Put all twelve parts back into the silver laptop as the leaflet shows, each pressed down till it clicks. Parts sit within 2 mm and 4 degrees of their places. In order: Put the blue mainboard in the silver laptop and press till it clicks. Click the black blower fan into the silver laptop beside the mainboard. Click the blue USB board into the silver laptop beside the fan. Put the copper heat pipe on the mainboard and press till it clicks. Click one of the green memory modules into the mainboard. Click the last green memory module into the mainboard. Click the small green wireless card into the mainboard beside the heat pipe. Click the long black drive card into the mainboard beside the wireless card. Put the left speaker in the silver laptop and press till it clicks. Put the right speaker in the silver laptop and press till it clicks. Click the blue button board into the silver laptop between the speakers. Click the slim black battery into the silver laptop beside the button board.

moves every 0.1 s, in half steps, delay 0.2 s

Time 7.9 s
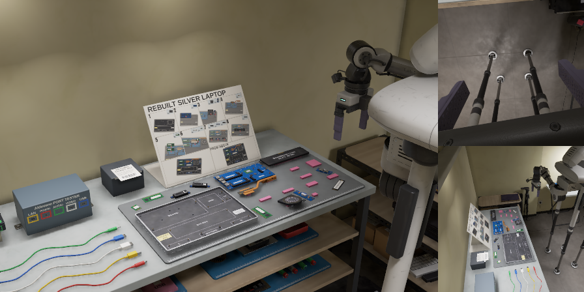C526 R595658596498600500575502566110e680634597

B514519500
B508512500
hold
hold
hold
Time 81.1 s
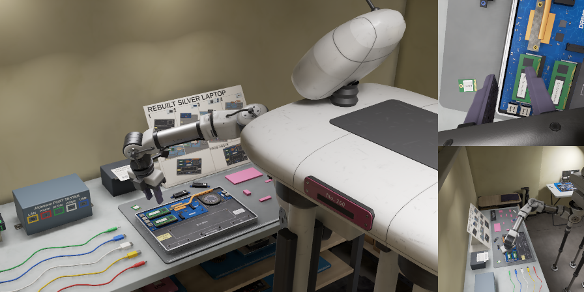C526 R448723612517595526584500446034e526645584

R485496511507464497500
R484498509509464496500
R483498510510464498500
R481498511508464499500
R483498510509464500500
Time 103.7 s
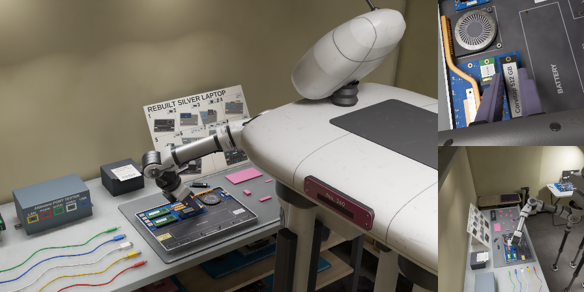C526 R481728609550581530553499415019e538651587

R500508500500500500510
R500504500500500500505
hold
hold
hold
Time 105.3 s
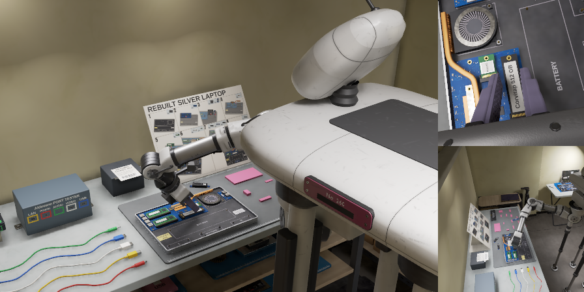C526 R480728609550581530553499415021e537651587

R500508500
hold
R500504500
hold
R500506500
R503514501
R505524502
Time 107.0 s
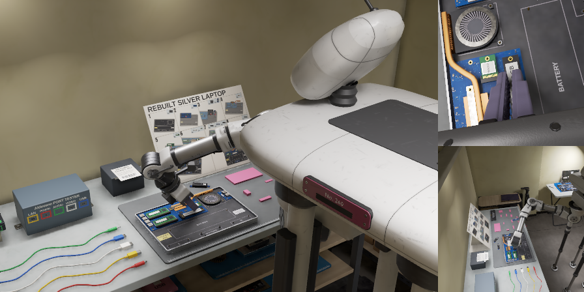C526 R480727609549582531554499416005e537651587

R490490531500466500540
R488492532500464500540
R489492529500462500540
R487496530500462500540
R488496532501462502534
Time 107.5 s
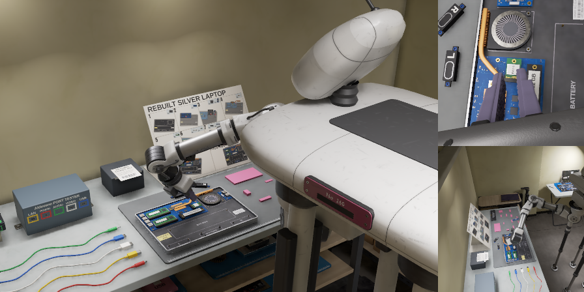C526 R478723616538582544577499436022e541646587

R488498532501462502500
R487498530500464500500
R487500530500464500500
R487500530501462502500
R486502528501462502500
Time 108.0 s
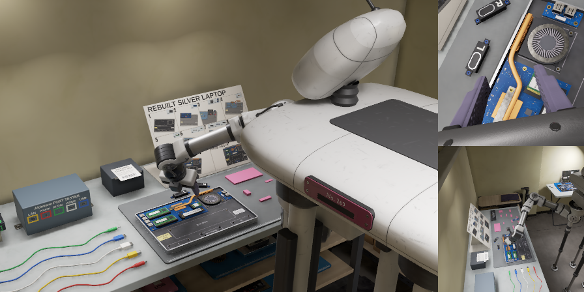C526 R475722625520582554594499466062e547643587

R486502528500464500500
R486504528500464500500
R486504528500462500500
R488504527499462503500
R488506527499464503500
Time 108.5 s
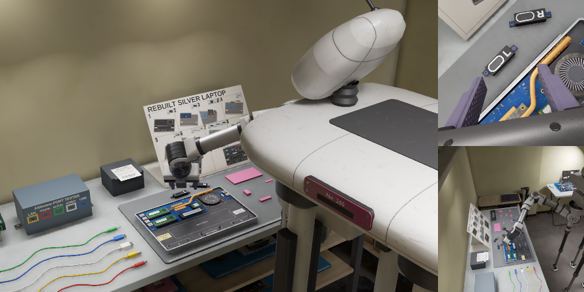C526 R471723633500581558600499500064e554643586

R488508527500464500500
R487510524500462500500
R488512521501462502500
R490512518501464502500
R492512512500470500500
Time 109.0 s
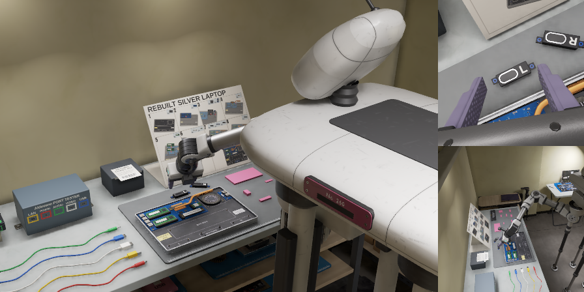C526 R468725640480582554594500535064e561646586

R493510510500476500500
R496506506500486500500
R500502500
hold
hold
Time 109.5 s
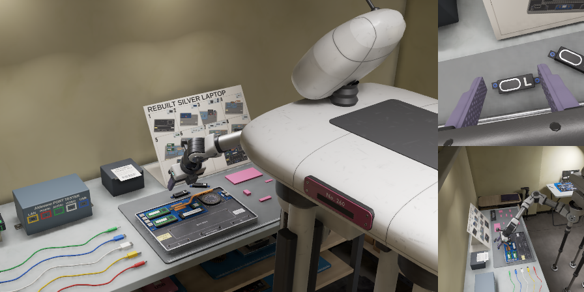C526 R466727643469581549584500554064e565649586

R502512504
R502526504497500499500
R501528502
R501522502
R500516500
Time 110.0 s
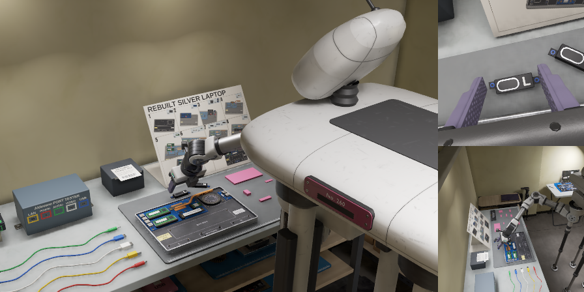C526 R466730643469582548584500554064e565650587

R499512498
hold
hold
R500500500500500500460
R500500500500500500460
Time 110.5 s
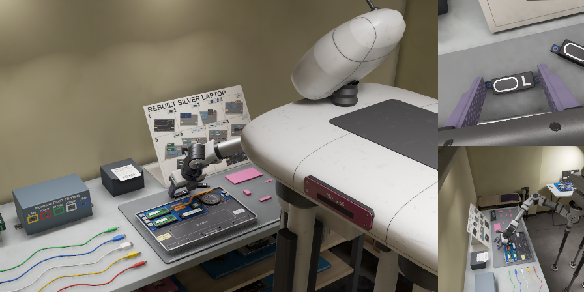C526 R466734643469582548584500554064e564653587

R500500500500500500460
R500500500500500500460
R500500500500500500490
R500500500500500500490
R500500500500500500490
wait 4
R500480500
R501462497
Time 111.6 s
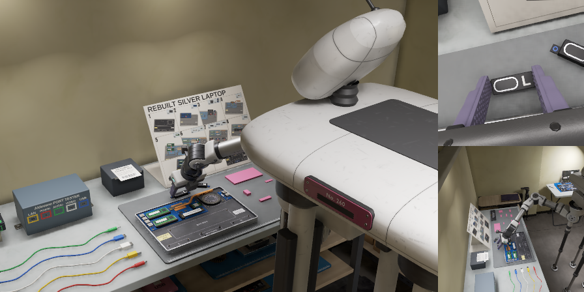C526 R466734643469582548584500554050e564653587

R501456478
R501458453e513462490
R503464428e518460487
R504470412e520462486
R503476406e512468488
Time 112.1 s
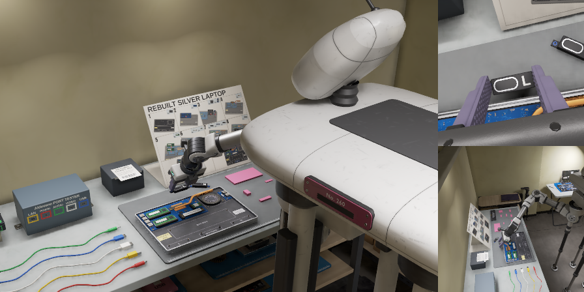C526 R466724636469582548584500554050e567647586

R503484404498502501500e508472490
R504490402e508486494
R503494400e514516502
R503498400500500500500e507522506
R502504403
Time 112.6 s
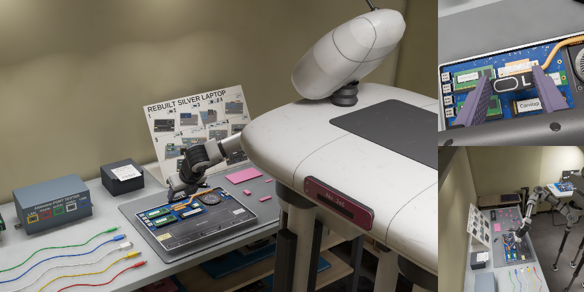C526 R468719610469582548585501553050e570639583

R502508403
R502512403
R502518409
R503522420
R502524437e465512509
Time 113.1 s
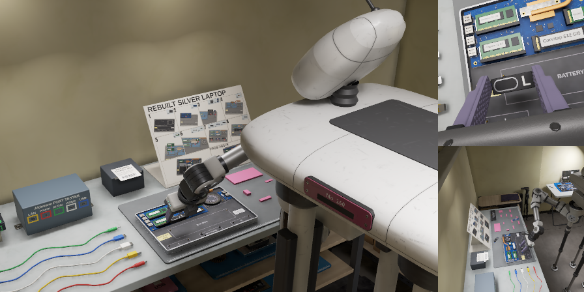C526 R468721583469582548585500553050e568643585

R502522455
R501514478
hold
R500500500
hold
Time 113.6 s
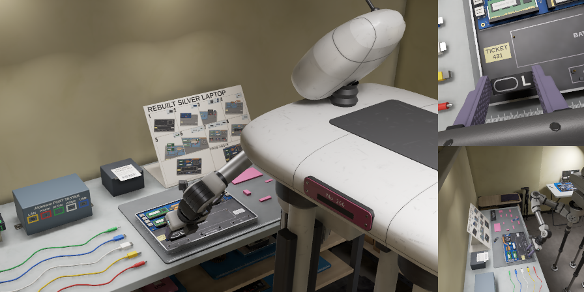C526 R469726571469582548585500553050e559646587

R500502500
R503512503500502500500
R506520504
R505520502
R502516499
R500512500
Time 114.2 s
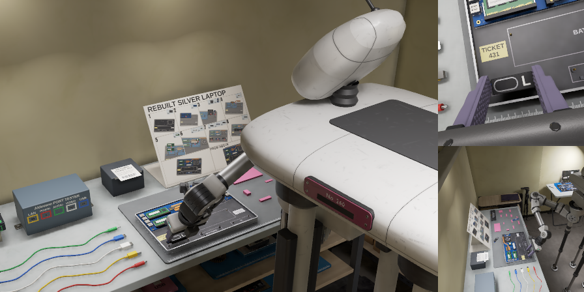C526 R470729572470582549585500553050e560648587

R500510500
R500506500
hold
hold
R498510501
R498516501
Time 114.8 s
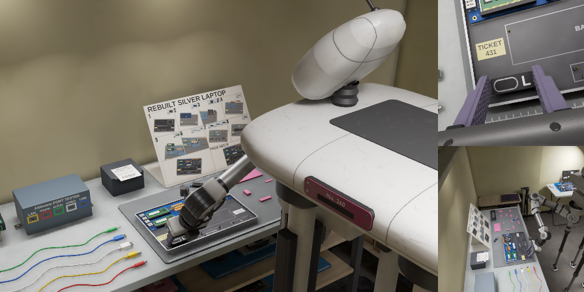C526 R470731572470582549585500553050e559650588

R497518503
R497522503498500501500
R497524503
hold
hold
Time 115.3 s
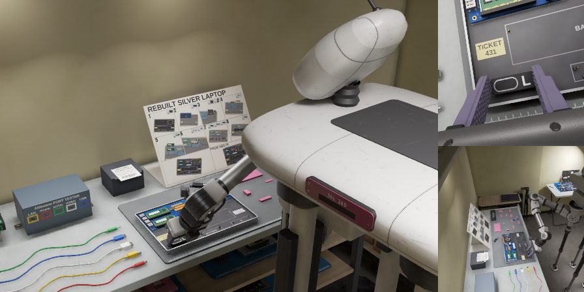C526 R470732572469581550585500553050e559651588

R498510501
R500498500
R500496500e504488498
hold
hold
hold
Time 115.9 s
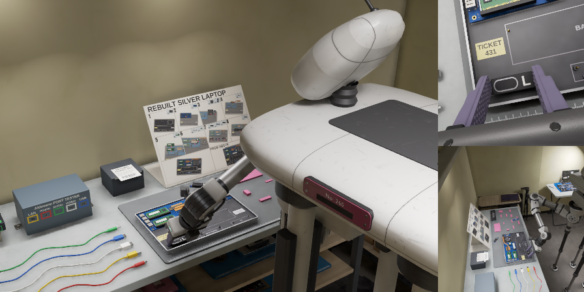C526 R470732572470582549585500553050e559650588

R500496500500500500510
R500496500500500500505
hold
hold
hold
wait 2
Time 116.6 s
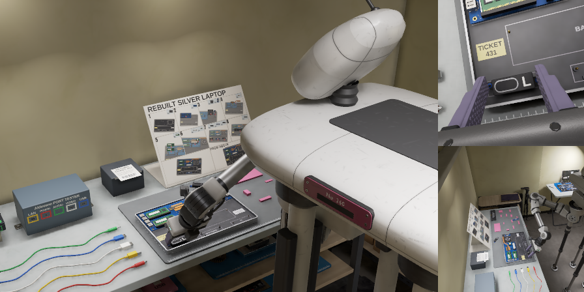C526 R470731572470582549585500553060e559649587

hold
hold
hold
R499500498
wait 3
R502484499
R502468504500498500477
R504464529500492500500
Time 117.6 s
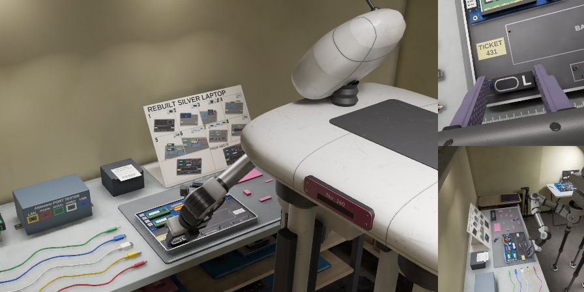C526 R470731571470582549585500553055e559649587

R508468556500484500500
R512474578500476500500
R514480593501472502500
R514484599501472502500
R513488602500472500500e564506477
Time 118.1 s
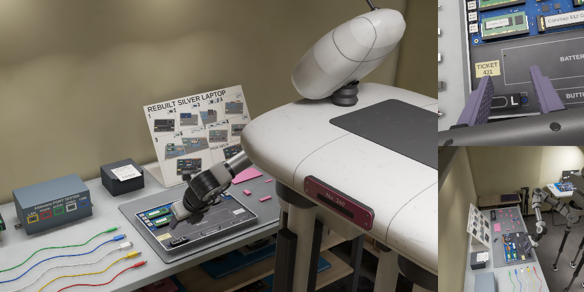C526 R471723582465582545579500562038e572642583

R513492602500470500500e552514483
R514498599501470502500
R517500600503470501500
R515502601502470499500
R515504601502470499500e508542507
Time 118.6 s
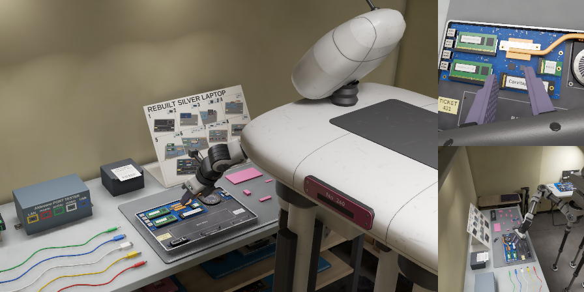C526 R475720609453582534559501580032e587642578

R515506601502470499500
R517510600502470499500
R515514596502470499500
R513520591502470499500
R514522584502472499500
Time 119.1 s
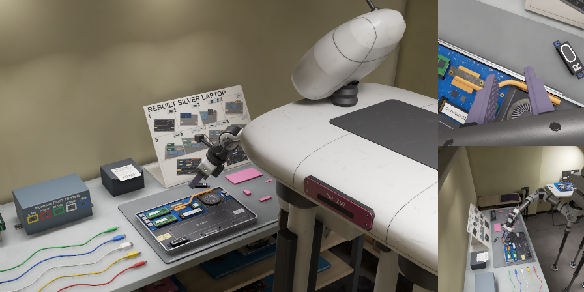C526 R479721636446582520535500593032e588654580

R512524565502476499500
R507522545503482501500
R504514523503490501500
hold
hold
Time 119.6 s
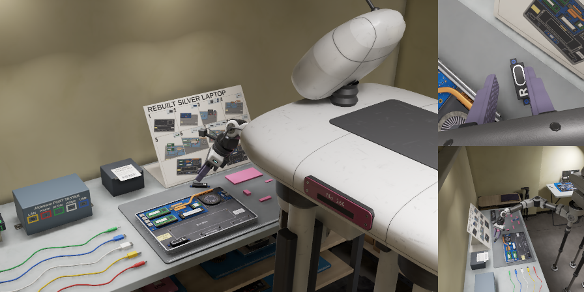C526 R482726655443582507512500599032e578670585

hold
R497512503499500498500
R494522505
R493526503
R496522502500500500500
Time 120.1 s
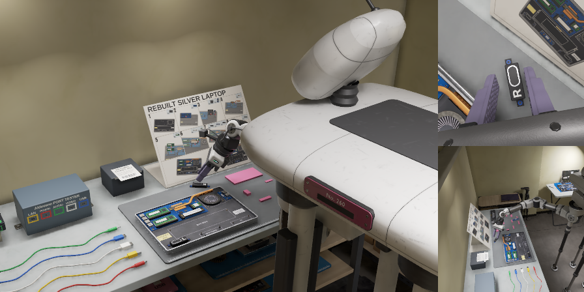C526 R483728657443582507511500599032e576671585

R499516498
R499510498
R500504500
hold
R500500500500500500468
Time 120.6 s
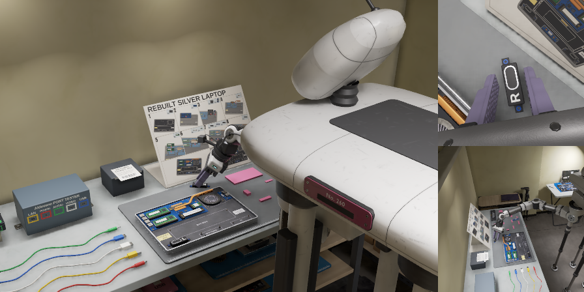C526 R482733657443582506511500599032e575674586

hold
hold
hold
hold
hold
hold
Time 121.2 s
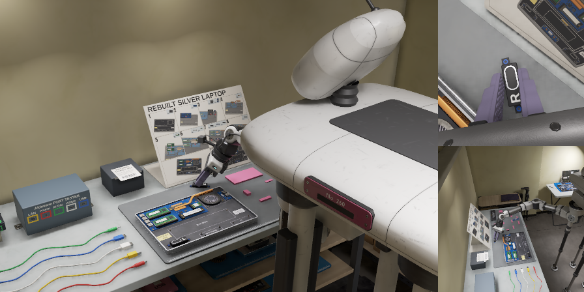C526 R482733657443582506511500599018e575674586

hold
R500480500
R501462502500502500500
R505464496500512500500
R508476490500522500500
R512480483500530500500
R514480478498536501500
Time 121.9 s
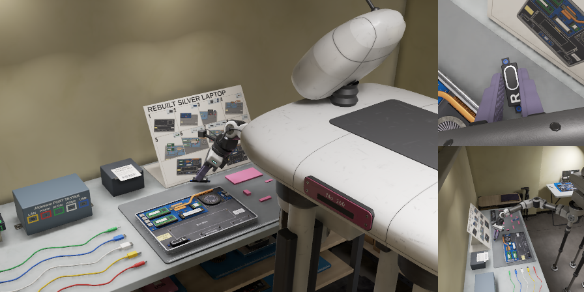C526 R482727656444582510517500599018e576670585

R517482475498538501500
R519484474500538500500
R519486474500538500500
R521488473498538501500
R522492472498538501500
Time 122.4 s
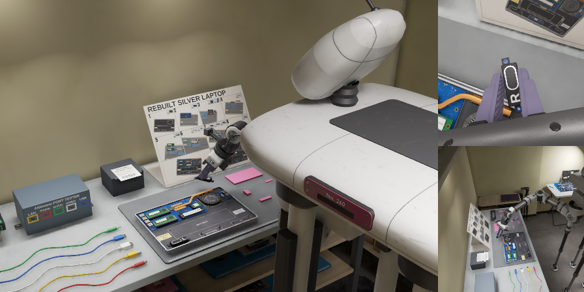C526 R486722650450582528549500587018e586656581

R520492471499538498500
R520492471499538498500e506470489
R520492471500538500500e513490490
R522496472500540500500e509490491
R522496470500538500500e509500496
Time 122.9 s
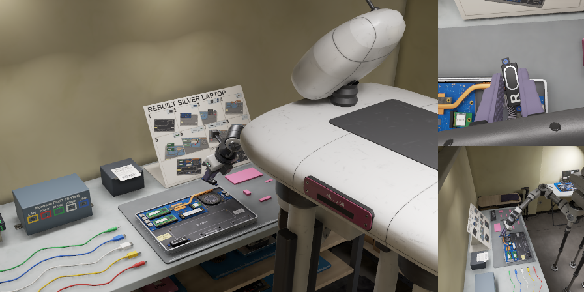C526 R492720643463582543576500565018e588640577

R522494470500538500500e511516499
R522496470500540500500e507512501
R522498470500540500500e496500502
R521498469500538500500e492492501
R523500468500538500500e488492503
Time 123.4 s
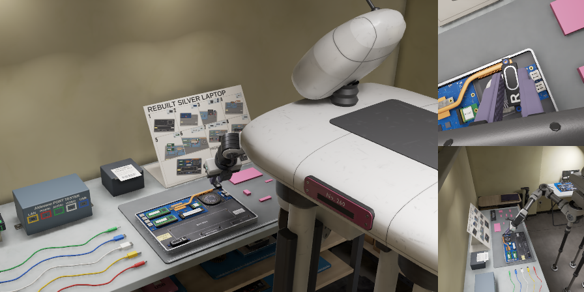C526 R498719635481582554594500534018e591641576

R523500470500538500500e485492505
R523502468498538501500
R524502467497538499500
R524502467499538498500
R523502468500538500500
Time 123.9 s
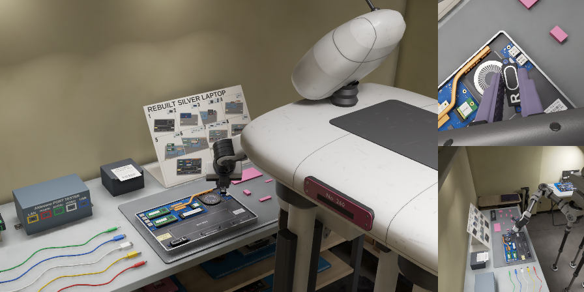C526 R504719626500582558600500499018e588640576

R522504466500538500500
R522506466499538498500
R524506465499538498500
R523508463500538500500
R522508466500538500500
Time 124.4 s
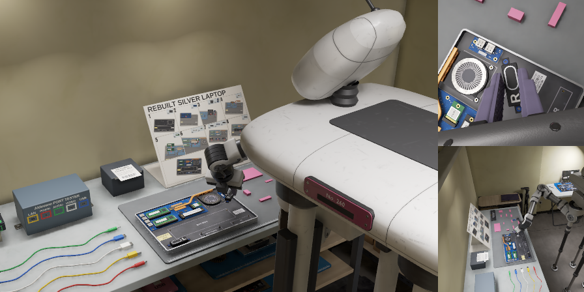C526 R510720617521582554593500464018e584640579

R522508466499538498500
R522510466499538498500
R522512466500538500500e484506507
R518514468500538500500e477496506
R517514470499538498500e479500507
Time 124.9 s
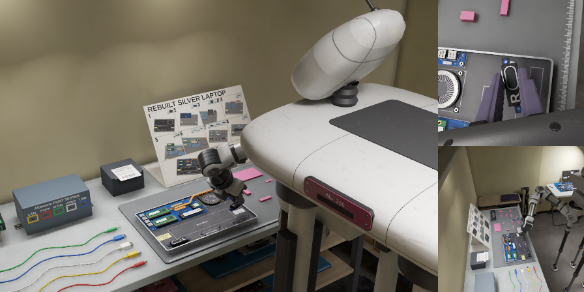C526 R517722607538582543575500434018e580642581

R513514476499532498500
R508512483500524500500
R505506491500514500500
hold
hold
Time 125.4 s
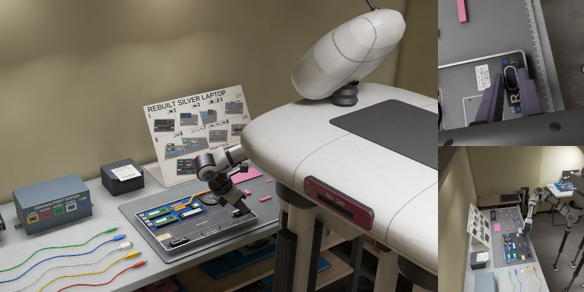C526 R520725601549581531553500415018e575644583

R496512502501500502500
R495524502
R497524503
R500516500
R500512500
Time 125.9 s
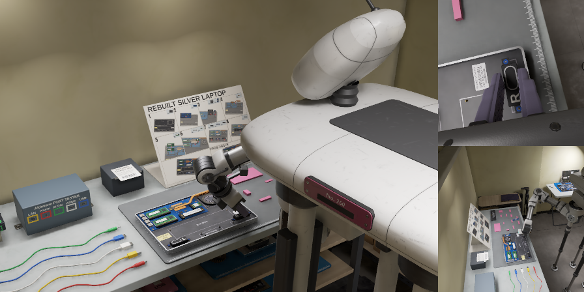C526 R520729601549582530552500415018e575646584

R500510500
hold
hold
R503512501
R503518501
R503520503
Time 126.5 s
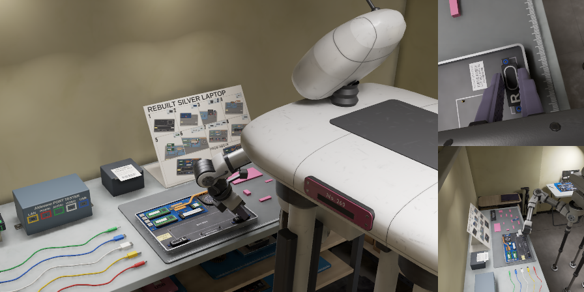C526 R520731601549582531552500415018e574647584

R503524503
R505526502
hold
hold
R503512501
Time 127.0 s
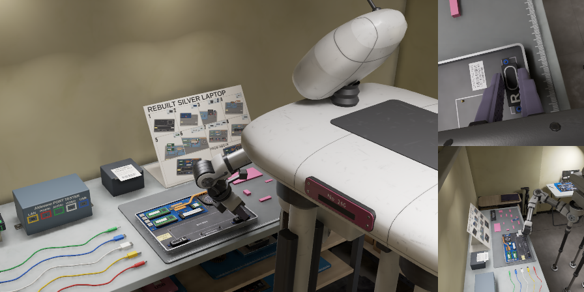C526 R520731601550581531552501415018e573648584

R501498502
R500496500
hold
hold
R500496500500500500510
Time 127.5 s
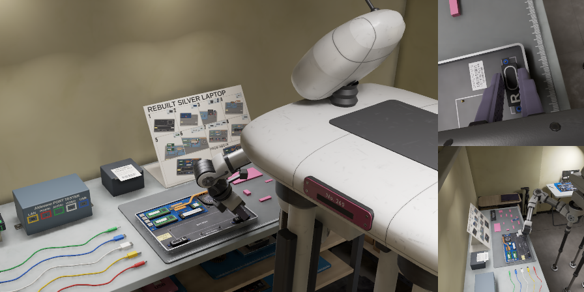C526 R520731601549582531553500415018e574647584

R500496500500500500505
hold
hold
hold
hold
hold
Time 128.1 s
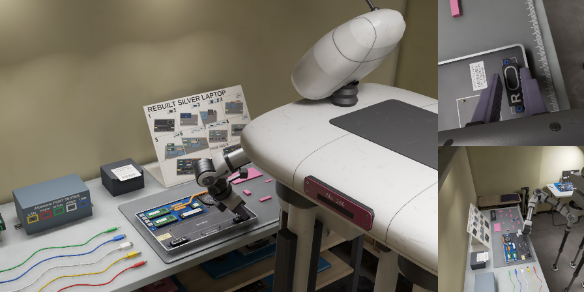C526 R520730601549582531552501415023e574647584

hold
R502482499
R500466500500498500500
R498470501500488500500
R496482500500478500500
R491484500500470500500
R489484501500464500500
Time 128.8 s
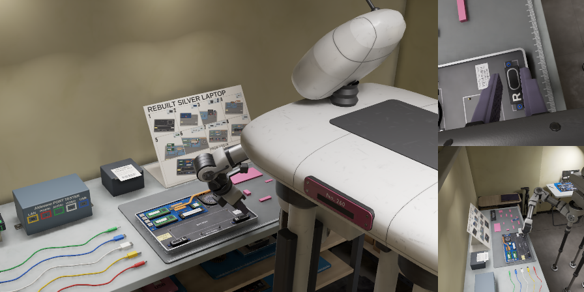C526 R519725601548582532556501417023e575644583

R488484499500462500500
R488484497500460500500
R485484496500460500500
R481486493500462500500e527506492
R481488493500462500500e532522494
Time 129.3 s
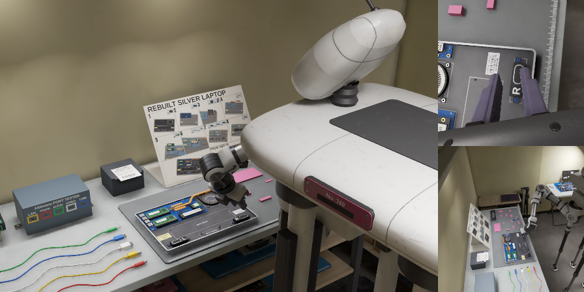C526 R517721601535582546580500439023e580638580

R481490493500462500500e532516492
R481490491500462500500e527496488
R480492489500462500500e525490487
R480494489500462500500e522488486
R478496490499462503500e528498485
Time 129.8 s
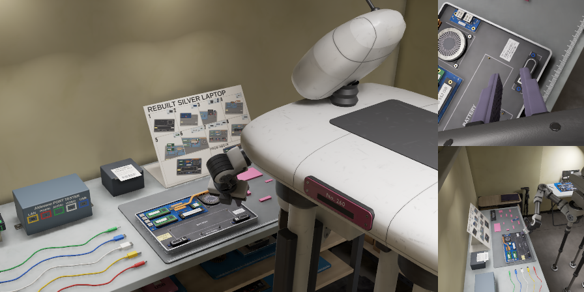C526 R512718599516582555596500471023e587639577

R477496488499462503500e534526489
R479496488500462500500e535532491
R479498488500460500500e531518486
R478498486500460500500
R478500486501462502500
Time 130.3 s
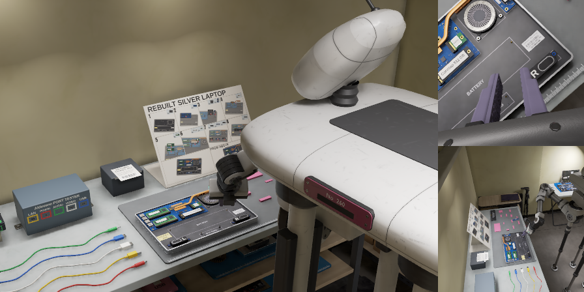C526 R506716596496582557600500507023e594642574

R478500486501462502500
R478502486500462500500
R478502486500462500500
R481504487500462500500
R483504488500462500500
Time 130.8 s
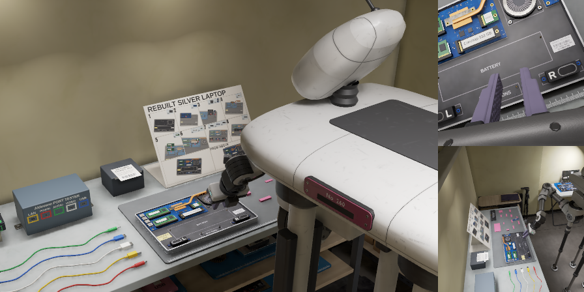C526 R500716592475582552591500542023e601642570

R486504489500468500500
R490502492500476500500e513492490
R494502496498486501500e506492493
hold
hold
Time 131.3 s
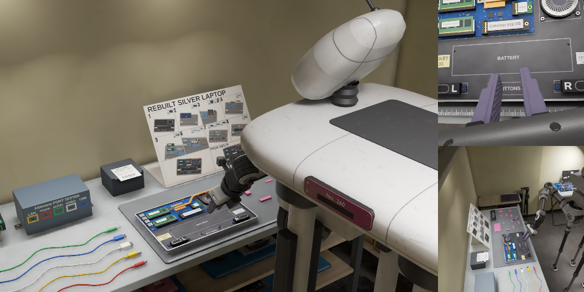C526 R496717589461582543573500568023e605642566

hold
B500499500
B500496500
B500491500
B499487500
B499483500
